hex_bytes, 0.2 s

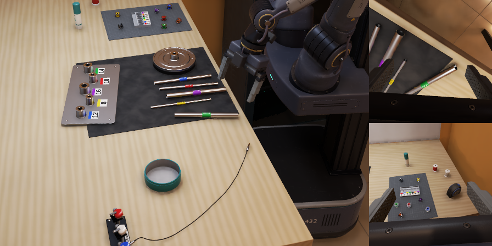R 98 614 1855, -92 40 -1, -6 -12 99, 110. L 152 879 1246, -27 96 -8, 65 12 -75, 110. Camera 945, 0 63 78, 100 0 0

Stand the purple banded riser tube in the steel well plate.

8008008008008008000007035FB7B688B650B41000
